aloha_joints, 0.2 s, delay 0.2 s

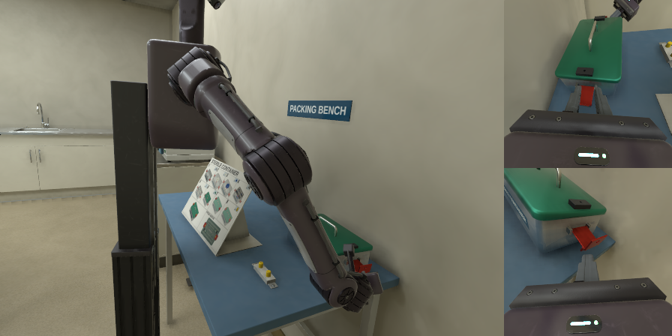R joints 42 51 -102 63 26 30 -139, 543 -251 44, 60 69 -41, 79 -45 41, 0. L joints 67 61 -118 97 3 13 -137, 481 150 117, 38 -72 -58, -93 -31 -22, 25. Torso joints 916. Base. Camera 84 -856 506, 19 96 -22, 98 -18 6
[1.176, 1.059, -2.059, 1.695, 0.056, 0.231, -2.391, 0.23, 0.733, 0.890, -1.778, 1.093, 0.445, 0.528, -2.422, 0.00, 0.916, 0.000, 0.000, 0.000]

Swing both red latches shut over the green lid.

[1.027, 1.007, -2.036, 1.460, 0.176, 0.406, -2.334, 0.23, 0.735, 0.891, -1.779, 1.094, 0.443, 0.526, -2.423, 0.01, 0.916, 0.000, 0.000, 0.000]
